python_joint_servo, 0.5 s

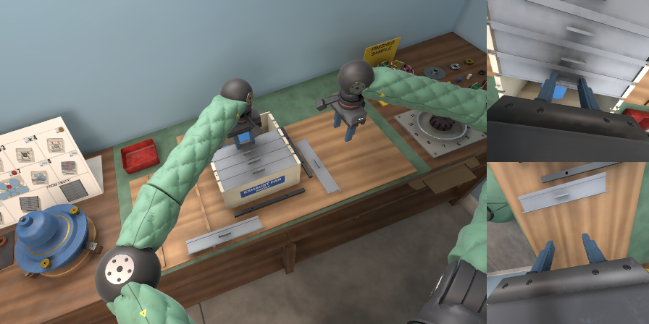R joints -9 86 29 125 -83 109 -27, 516 -552 152, 0 0 -100, 88 -47 0, 54. L joints 101 -7 -91 71 -80 91 -132, 747 -343 139, 0 0 -100, 49 87 0, 40. Torso joints 460. Base. Camera 289 65 879, 45 -38 -81, -75 -65 -11
right.servo_j([-0.158, 1.496, 0.509, 2.179, -1.440, 1.897, -0.477])
right.gripper.move(0.054)
left.servo_j([1.765, -0.114, -1.581, 1.238, -1.388, 1.591, -2.299])
left.gripper.move(0.040)
torso.move(0.460)
base.move(0.000, 0.000, 0.000)

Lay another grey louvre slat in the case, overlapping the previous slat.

right.servo_j([-0.166, 1.512, 0.493, 2.184, -1.440, 1.868, -0.468])
left.servo_j([1.775, -0.113, -1.573, 1.234, -1.380, 1.602, -2.301])
left.gripper.move(0.054)
